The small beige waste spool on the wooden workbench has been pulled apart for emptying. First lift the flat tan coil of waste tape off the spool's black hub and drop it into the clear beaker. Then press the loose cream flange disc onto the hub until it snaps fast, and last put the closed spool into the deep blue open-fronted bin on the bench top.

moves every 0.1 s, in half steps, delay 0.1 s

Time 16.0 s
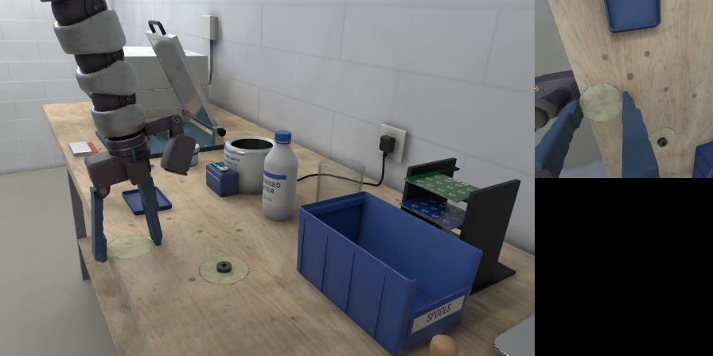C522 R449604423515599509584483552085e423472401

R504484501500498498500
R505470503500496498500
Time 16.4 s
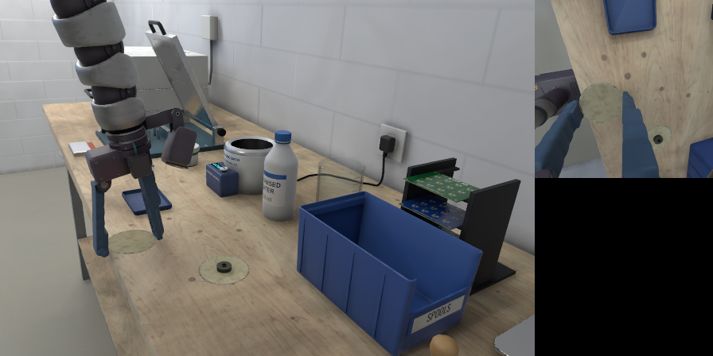C522 R450600424515598510582482554085e422470400

R552464504500474502500
R578486506500472502500
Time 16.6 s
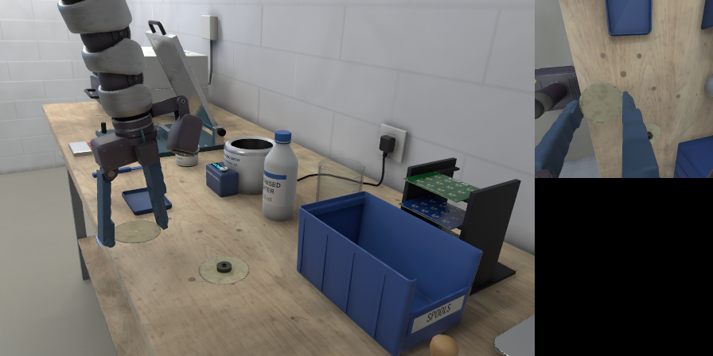C522 R454595425514598511577483561085e424466397

R584502500500474500500
R575502501502478498500
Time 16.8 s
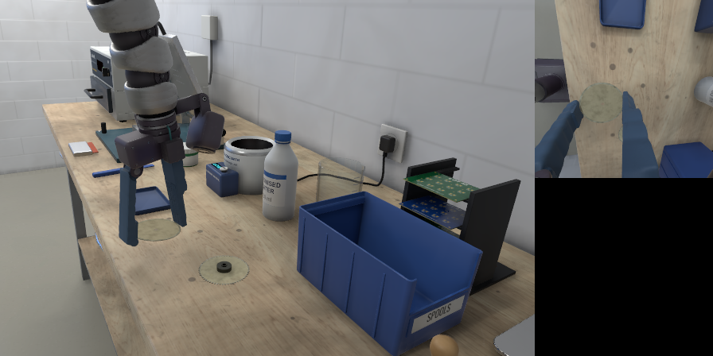C522 R464595425511599511570484569083e433466393

R557500499501482496500
R541500500501488496500
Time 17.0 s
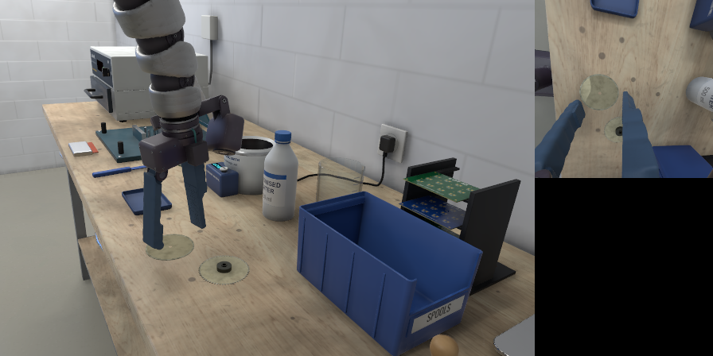C522 R472595425510599512565484575082e441469390

R516500499500494498500
hold
